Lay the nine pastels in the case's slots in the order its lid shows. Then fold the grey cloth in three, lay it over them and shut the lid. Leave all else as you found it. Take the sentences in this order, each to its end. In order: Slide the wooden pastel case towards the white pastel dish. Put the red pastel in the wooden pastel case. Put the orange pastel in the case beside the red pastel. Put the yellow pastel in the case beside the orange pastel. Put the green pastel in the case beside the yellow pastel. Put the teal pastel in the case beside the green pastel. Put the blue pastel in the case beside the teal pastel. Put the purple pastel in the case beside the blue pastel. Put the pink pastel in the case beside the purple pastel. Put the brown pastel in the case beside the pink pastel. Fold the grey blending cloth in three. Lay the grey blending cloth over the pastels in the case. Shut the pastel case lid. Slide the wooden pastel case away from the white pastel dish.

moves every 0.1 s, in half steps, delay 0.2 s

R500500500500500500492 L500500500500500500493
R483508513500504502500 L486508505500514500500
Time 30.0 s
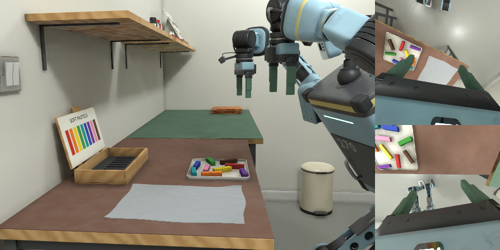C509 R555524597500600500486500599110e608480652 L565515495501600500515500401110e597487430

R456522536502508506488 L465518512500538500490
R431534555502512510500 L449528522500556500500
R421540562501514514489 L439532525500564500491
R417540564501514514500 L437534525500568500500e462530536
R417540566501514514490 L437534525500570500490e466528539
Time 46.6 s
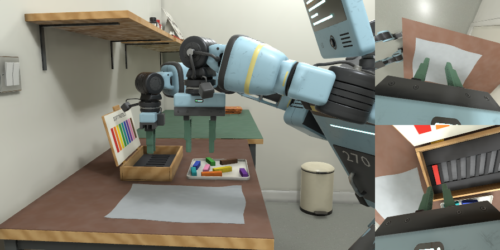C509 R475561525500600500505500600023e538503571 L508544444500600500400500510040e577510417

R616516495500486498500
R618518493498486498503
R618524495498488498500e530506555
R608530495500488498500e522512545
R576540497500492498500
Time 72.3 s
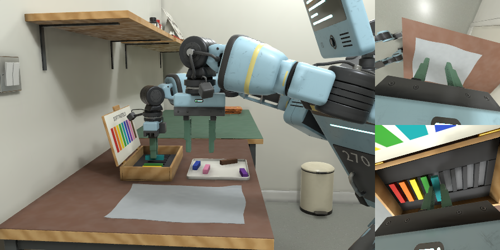C509 R469576555500600499508501600015e540510585 L508544444500600500400500510040e577510417

hold
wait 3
R502504500502500500500
R502508498
R500510498
R500512500
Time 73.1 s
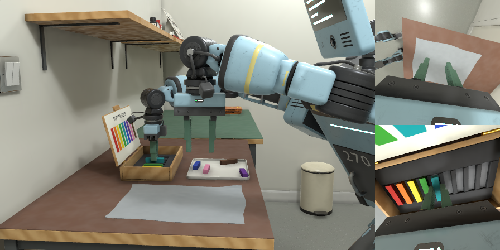C509 R470577555500600500509500600015e540510585 L508544444500600500400500510040e577510417

R500512500
R500512500
hold
R500502500
hold
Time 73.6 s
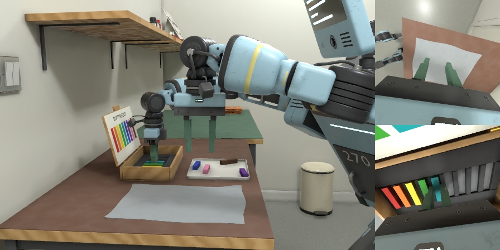C509 R469580555500600500509500600015e540511585 L508544444500600500400500510040e577510417

hold
R500502500500500500505
hold
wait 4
R500472500
R506444498500494500503
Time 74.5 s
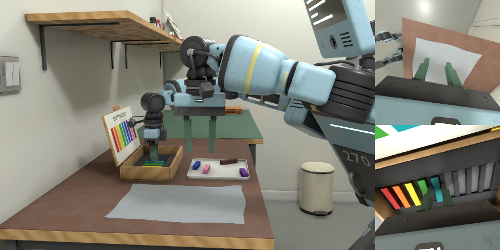C509 R469580555500600500509500600020e540511585 L508544444500600500400500510040e577510417

R528430495500470500500
R552438492500442500500
R568462491500422500500e536492554
R579488490500414498500
R581500490500412498500
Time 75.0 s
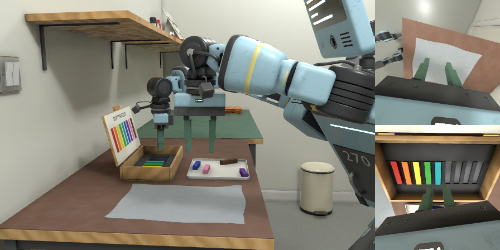C509 R480565554499600500470500595023e547506593 L508544444500600500400500510040e577510417

R581500488500410498503
R581504488500408498500
R577512487500414498500
R560532493500434498500
R538546496500458498500
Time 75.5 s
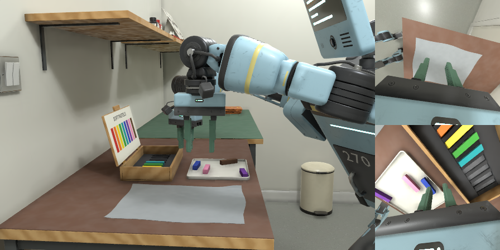C509 R501566551499600500408499540026e556509606 L508544444500600500400500510040e577510417

R518534497500480498500
hold
R500500500500500500500
hold
hold
hold
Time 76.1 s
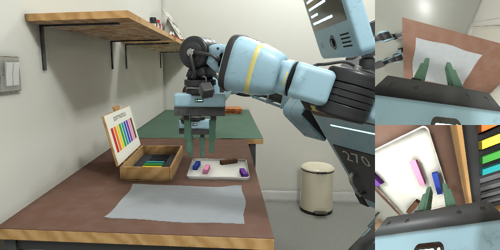C509 R507573551500600501402500521026e557512608 L508544444500600500400500510040e577510417

hold
R500516498498500500500
R500532498
R500538498
R500530498
R500518500
hold
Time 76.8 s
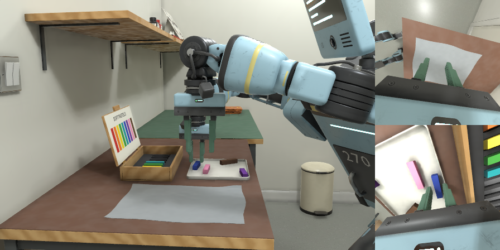C509 R507579550500600500402500521026e557514608 L508544444500600500400500510040e577510417

hold
R500500500500500500487
hold
hold
hold
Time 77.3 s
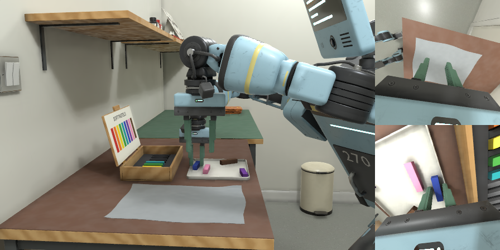C509 R507580550500600500402500521015e557514608 L508544444500600500400500510040e577510417

hold
R500500500500500500497
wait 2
R500474500e502502502
R496446502500504500500
R478434509500524500500
R457436514500548500500
R441458519500566500500
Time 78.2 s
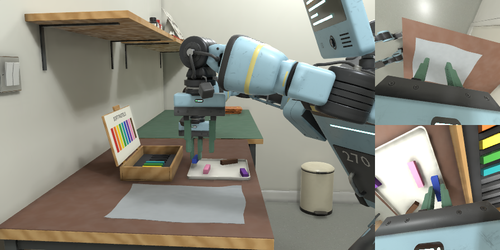C509 R505571551500600500404500529015e557512608 L508544444500600500400500510040e577510417

R431484525500578500500
R427498527500582500500
R429500527502580500500
R429500525502580500500
R429504525500580500500
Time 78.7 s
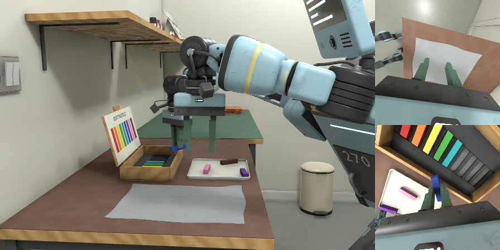C509 R484565558501600500453500589015e551507600 L508544444500600500400500510040e577510417

R433518523500576502500
R441536521502566502500
R463548514500540502500
R486548505500516502500
R498530502
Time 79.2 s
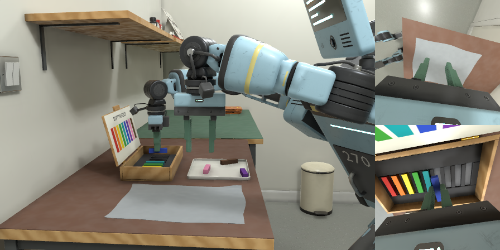C509 R470574562500600499508500600015e543509589 L508544444500600500400500510040e577510417

R500508500500500500500
hold
hold
hold
hold
hold
